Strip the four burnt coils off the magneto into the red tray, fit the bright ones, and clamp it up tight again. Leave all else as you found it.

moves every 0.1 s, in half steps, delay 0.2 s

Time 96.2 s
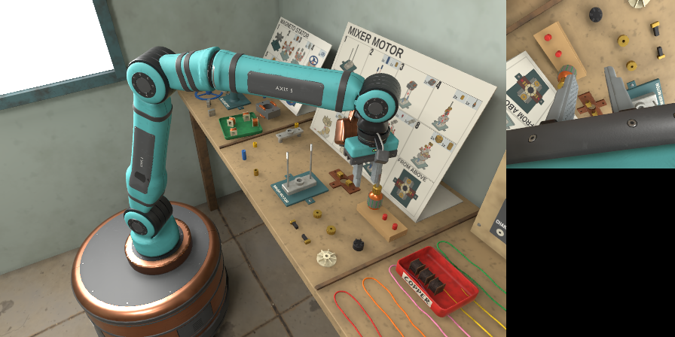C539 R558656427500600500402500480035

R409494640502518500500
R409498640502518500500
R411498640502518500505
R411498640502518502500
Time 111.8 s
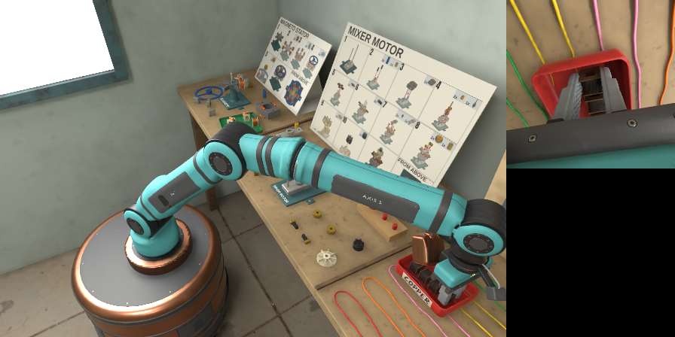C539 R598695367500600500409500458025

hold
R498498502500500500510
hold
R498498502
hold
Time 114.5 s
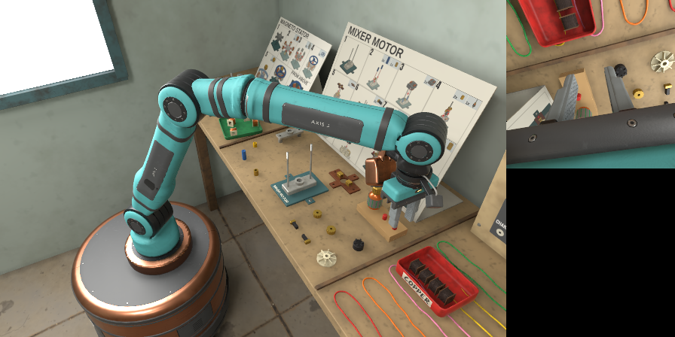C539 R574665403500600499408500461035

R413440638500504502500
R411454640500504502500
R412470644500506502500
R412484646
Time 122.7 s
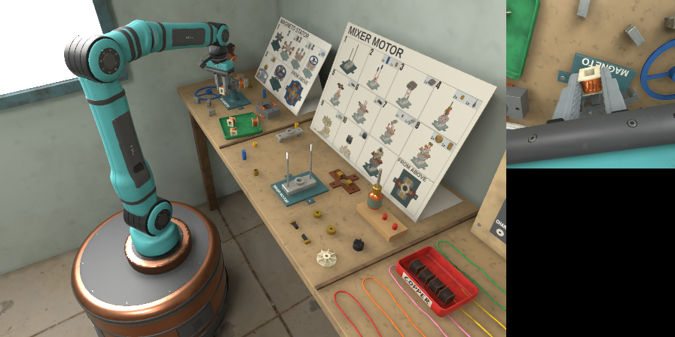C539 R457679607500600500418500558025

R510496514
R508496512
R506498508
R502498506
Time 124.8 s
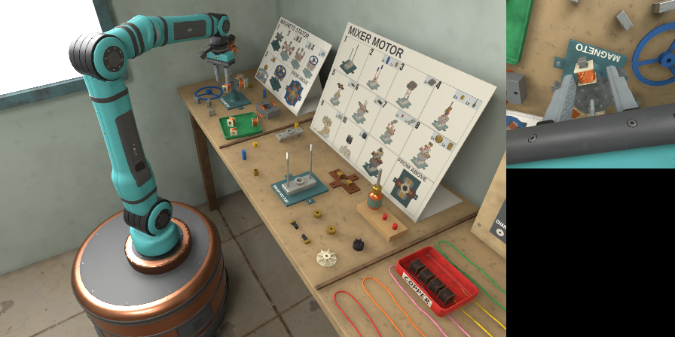C539 R456671612500600500419500558040

R371554533
R379566529
R393570527
R422564518
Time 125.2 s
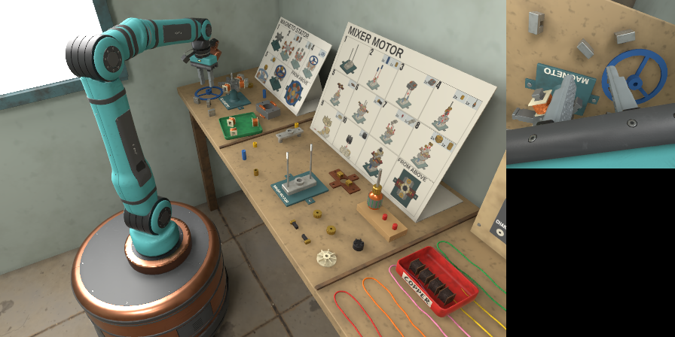C539 R437678617500600500418501557040

R452552511
R478532503
hold
hold
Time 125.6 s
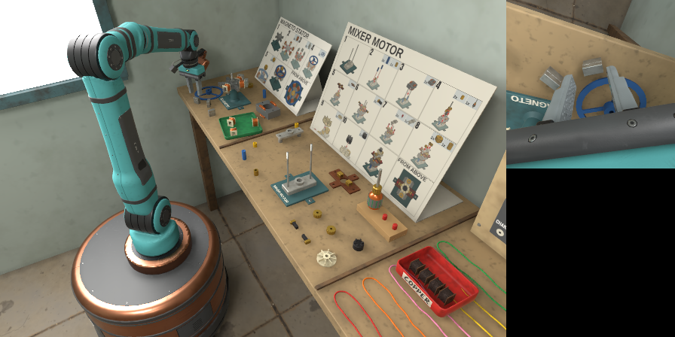C539 R424689620500600499418500557040

hold
R498512498500502500500
R498526498500504500500
R498538498
R500536498
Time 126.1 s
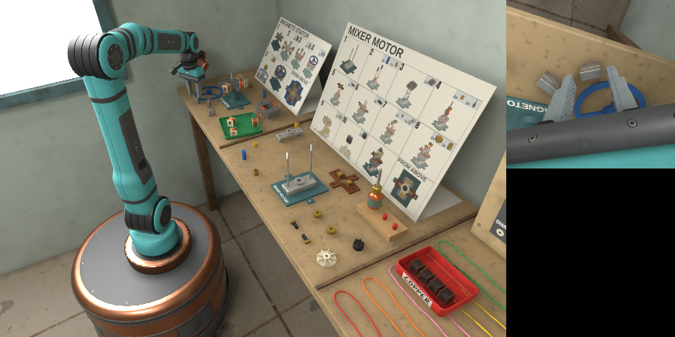C539 R424690620500600500418500558040

R500524498
R498512498
R498504498
hold
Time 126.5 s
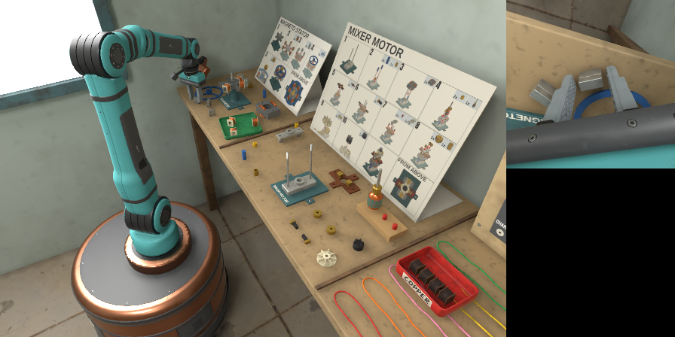C539 R424697620500600500419500559040

hold
R498498500502500500460
hold
hold
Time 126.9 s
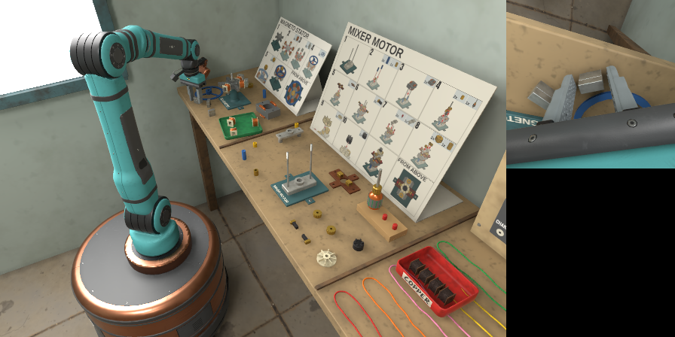C539 R424698620500600500419500559040

hold
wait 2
R504472496
R514444492
R545412479
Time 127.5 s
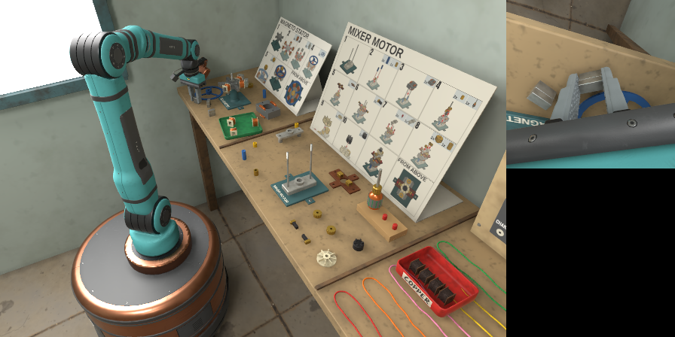C539 R424698620500600500419500559028

R577396464
R607392453
R619398447498498498500
R619416449
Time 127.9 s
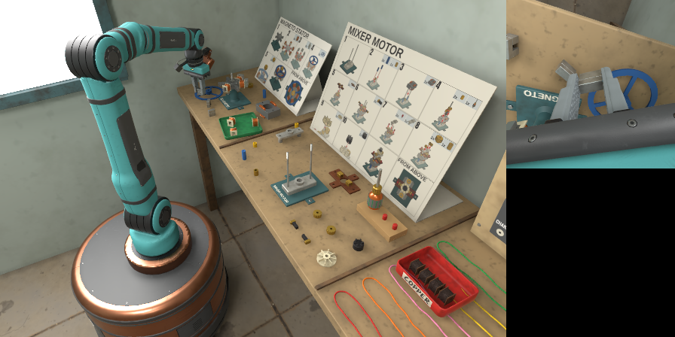C539 R432684617499600501419499559028

R609438451
R581472464
R549500477
R522512489
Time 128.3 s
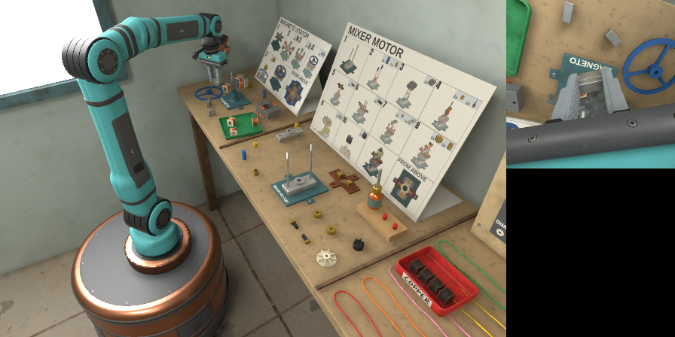C539 R452670609499600500419499558028

hold
hold
R498498498
hold
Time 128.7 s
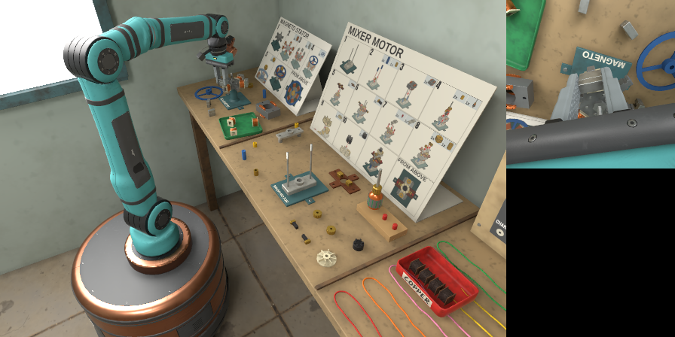C539 R457672607500600500419500558028

hold
R498502498
R498506498
R498510498
R498510498
R498510498
R498510498
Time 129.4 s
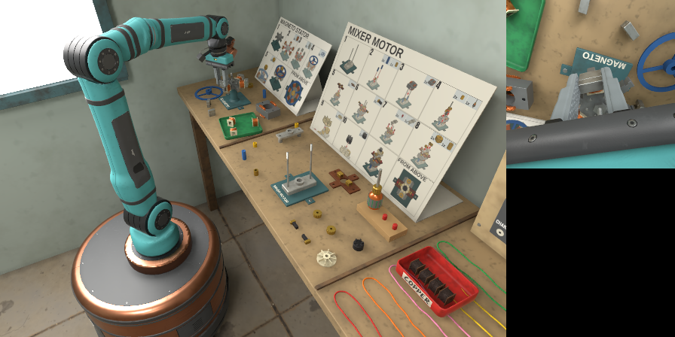C539 R457673607500600500419500558028

R498512498
R498514498
R498514498
R498514498
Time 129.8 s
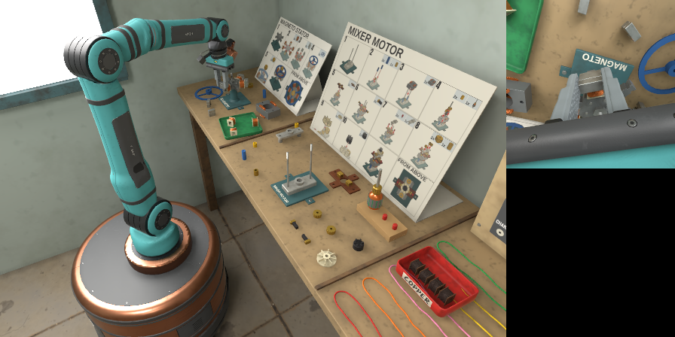C539 R457675607500600500419500558028

R498510498
R498508498
hold
hold
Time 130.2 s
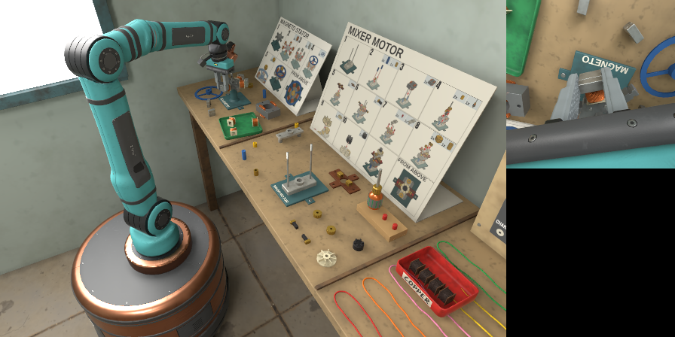C539 R457678607500600500419500558028

hold
R498500498500500500510
hold
hold
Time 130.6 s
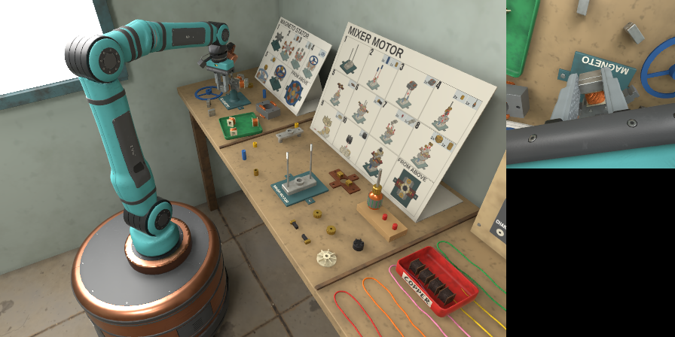C539 R457679607500600500419500558029

hold
hold
hold
R498476498
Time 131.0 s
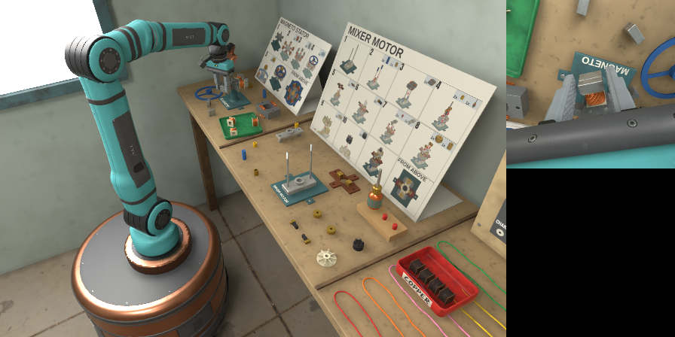C539 R457679607500600500419500558038

R498456496
R502444486502498500500
R505454468502496500500
R512486434500490500500
R518518402500486500500
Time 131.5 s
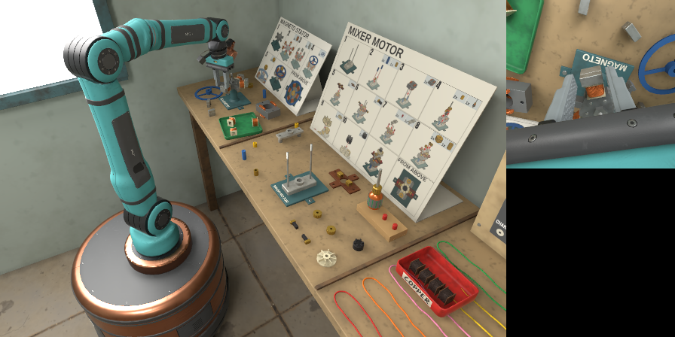C539 R457674606500600500419500558038

R523548379500482500500
R525562371500482500500
R525566375500484500500
R523562385498484498500
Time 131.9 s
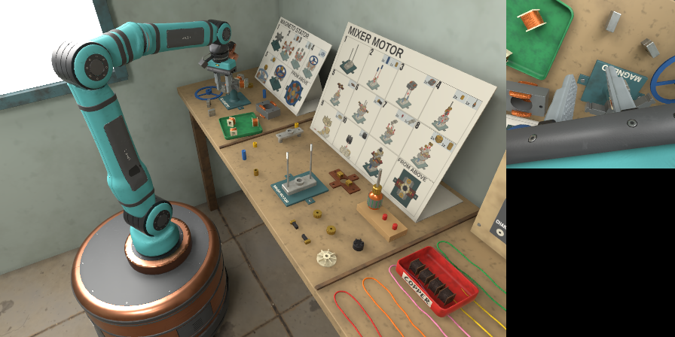C539 R460675592500600500415499552038

R518548408498488498500
R510534434498490498500
R505516464
hold
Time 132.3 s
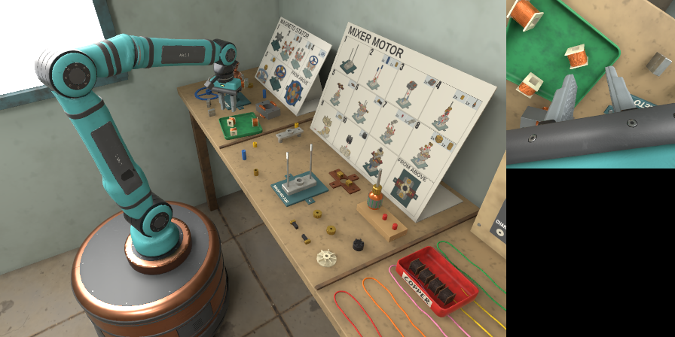C539 R464686573500600500410500544038

hold
hold
R500514500
R500528500
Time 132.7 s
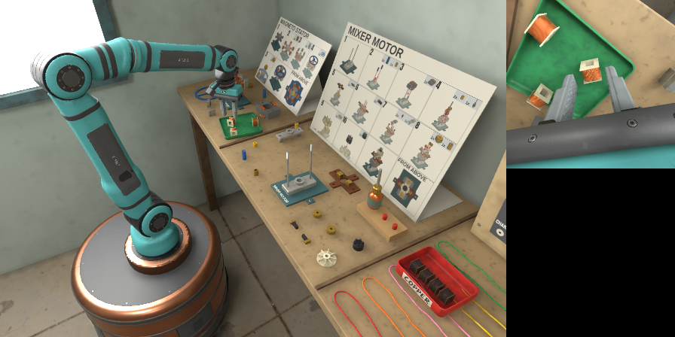C539 R465688568500600500409500542038

R500540500
R498536500
R498526500
R498512500
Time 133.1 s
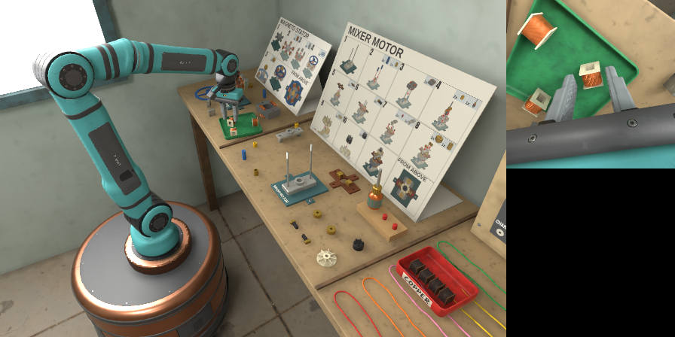C539 R465693568500600500409500542038

hold
hold
R498498498500500500462
hold
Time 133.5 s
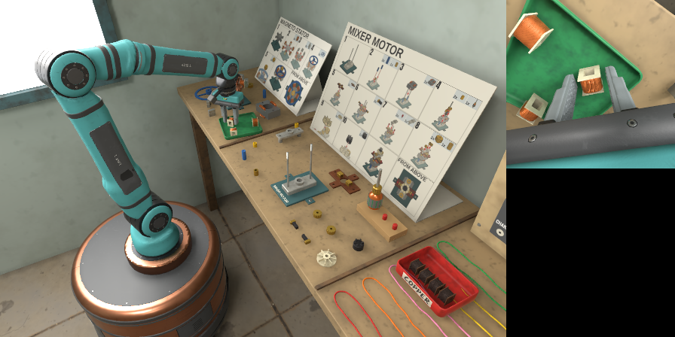C539 R465696568500600500409500542038

hold
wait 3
R498474500
R500448506500494500500
R509418532502476500500
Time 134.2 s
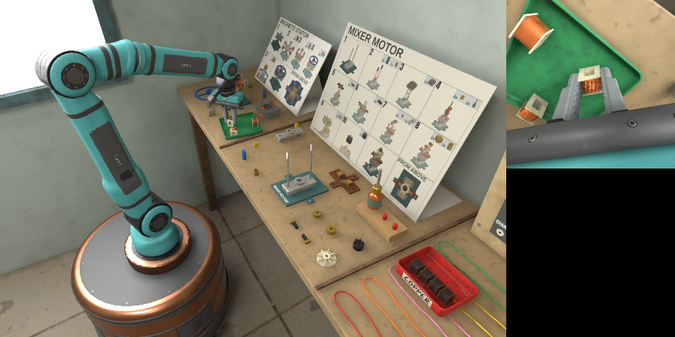C539 R465696568500600500409500542025

R518404562500452500500
R530402597500424500500
R537408621500408500500
R539424625500404500500
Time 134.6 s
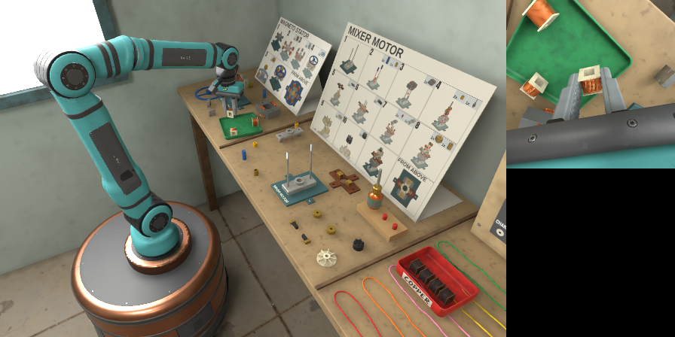C539 R466685573500600500405500531025

R535444615500412500500
R524482585500434500500
R515518556502456500500
R507546526502478500500
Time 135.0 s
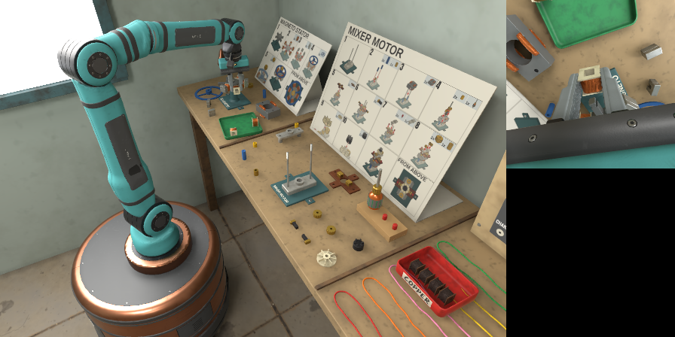C539 R473671593500600499403500478025

R502552508
R498540500
R498520498500500500500
hold
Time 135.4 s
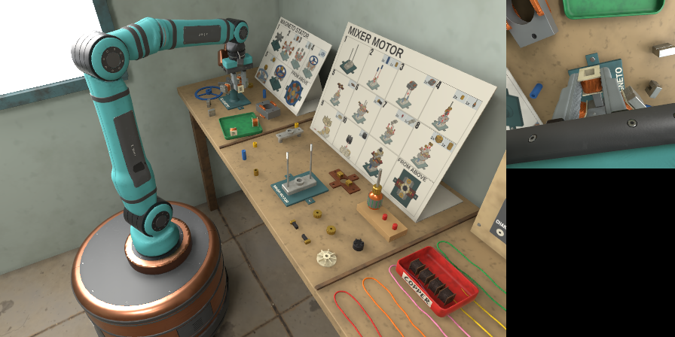C539 R475676600500600500409500459025

hold
R496496502
R494496506
R492496510
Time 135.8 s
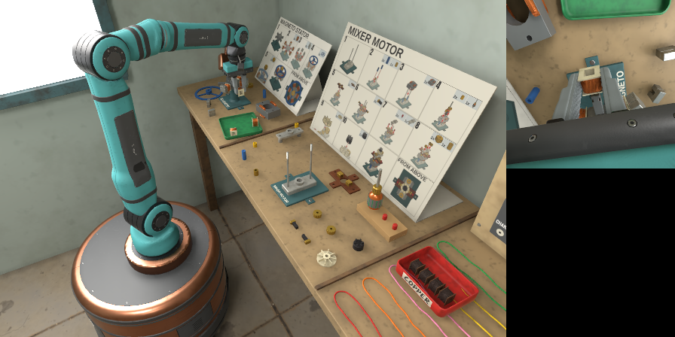C539 R475679600500600500409500459025

R492496512
R492496512
R490498512
R490498514
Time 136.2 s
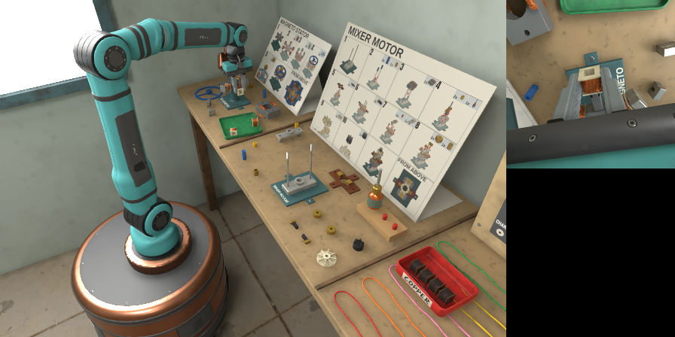C539 R474679602500600500409500459025

R488498518
R489496520
R489496520
R488496518
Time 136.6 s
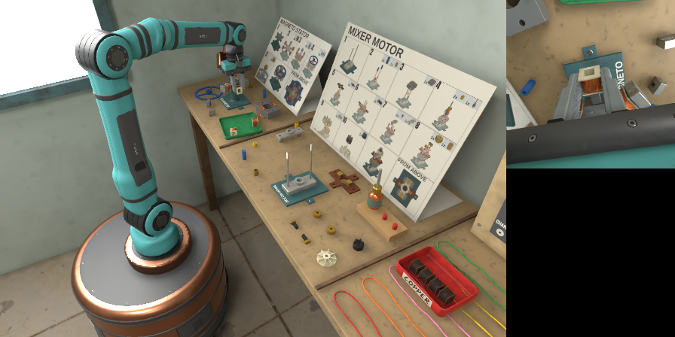C539 R473679605500600500409500459025

R488498518
R490498514
R492498510
hold
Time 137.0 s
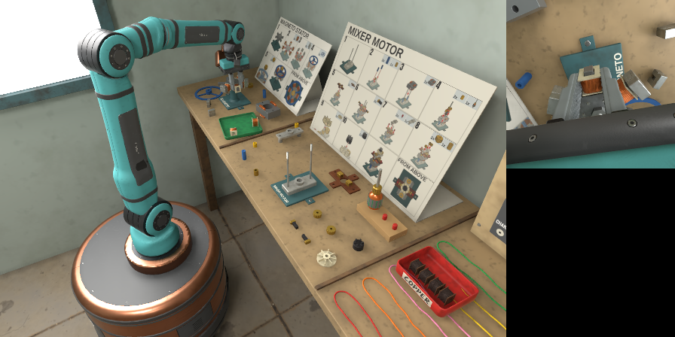C539 R471679609500600500409500459025

R498496502
hold
hold
R498496500502500500510
R496496500502500500508
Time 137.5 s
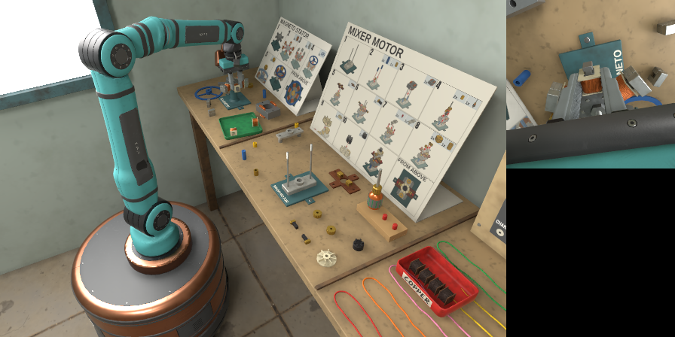C539 R471679610500600500409500459025

hold
R498498498
hold
hold
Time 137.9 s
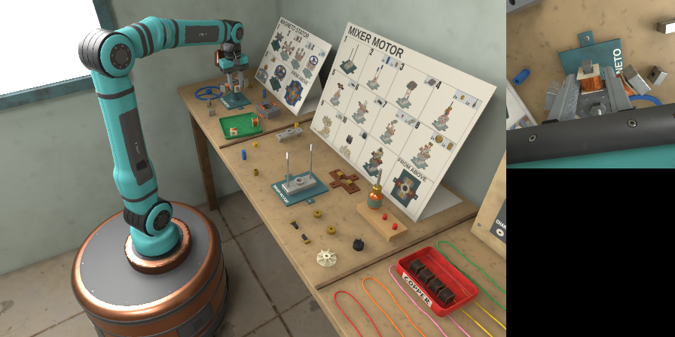C539 R470679610500600500409500458033

hold
R498476498
R496454496
R482438486
R461440473500500500507
R429458450
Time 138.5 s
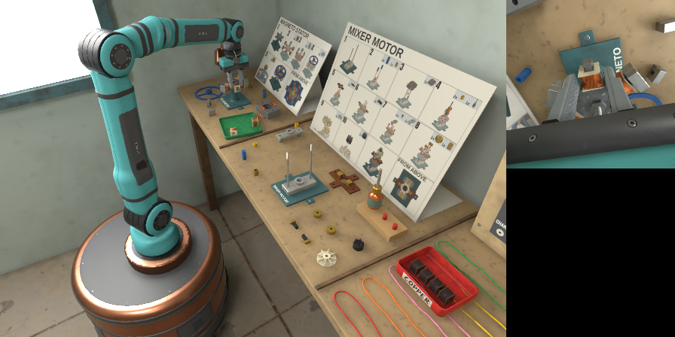C539 R471676610500600500409500458033

R402482430
R388518421
R392550423
R417584442
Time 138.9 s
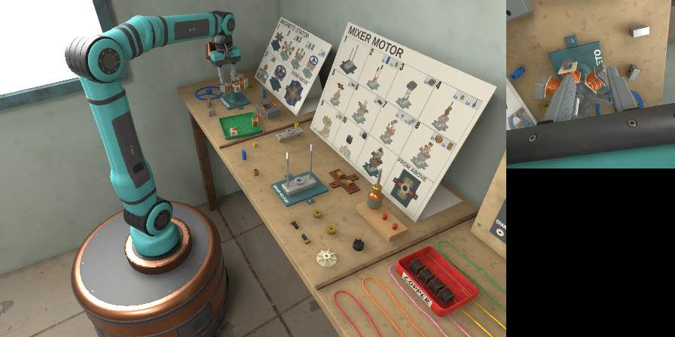C539 R461669603500600500409500458040

R443602459
R469594479
R484570488
R494536496
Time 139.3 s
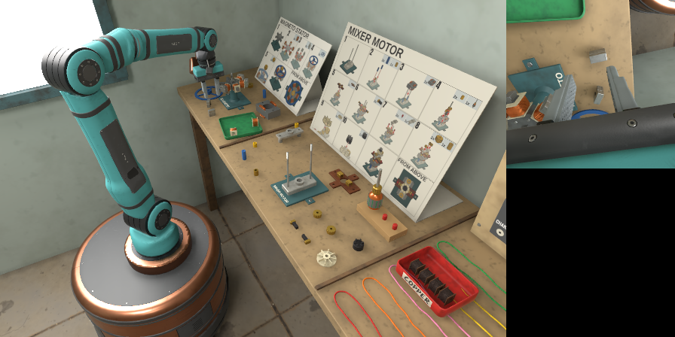C539 R446681592500600500409500458040

hold
hold
hold
R498512498
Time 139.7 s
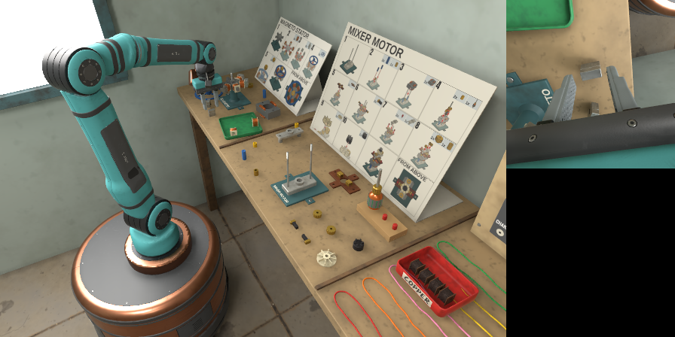C539 R444690591500600500409500458040

R498528500
R498538500
R498536500
R498524498
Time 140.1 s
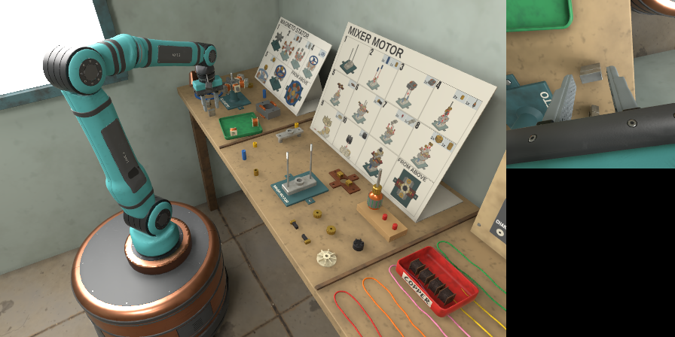C539 R444693591500600500409500458040

R498514498
hold
hold
hold
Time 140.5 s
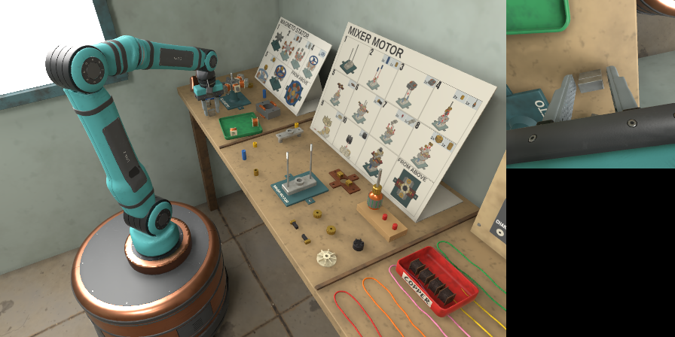C539 R444698591500600500409500458040

R498498498500500500460
hold
hold
hold
hold
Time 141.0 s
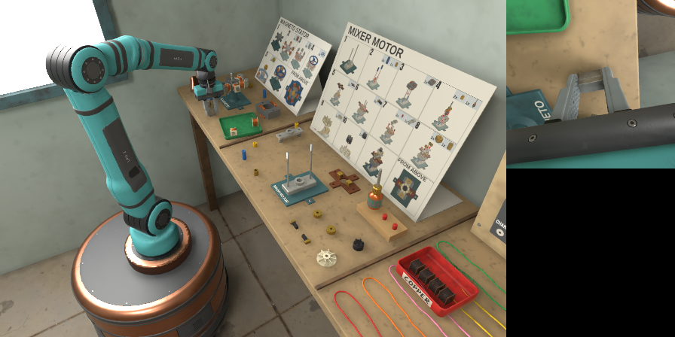C539 R444698591500600500409500458028

hold
R500470498
R502436500
R516392508
R536366517
R571370534
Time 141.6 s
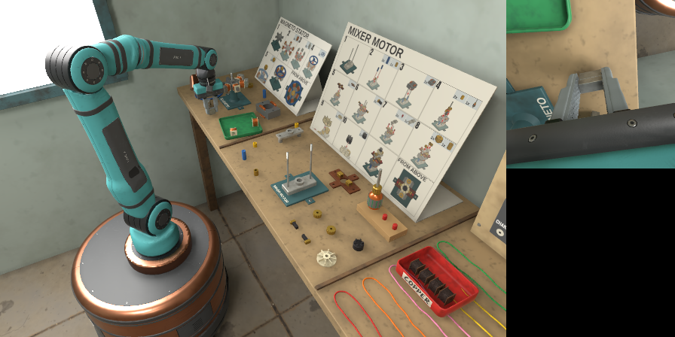C539 R444694591500600500409500458028

R601392547
R622430559
R624462559
R595496544
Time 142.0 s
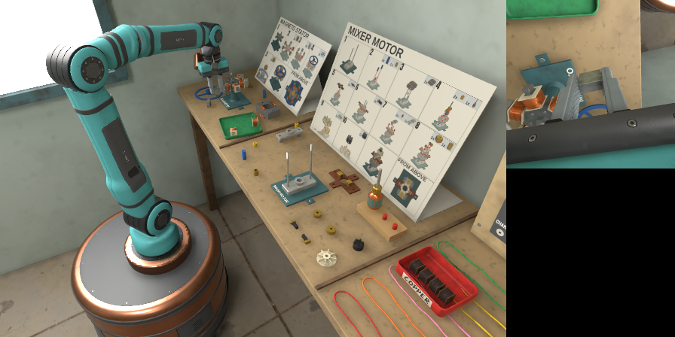C539 R454673596499600501409500458028

R559518527
R524522509
hold
hold
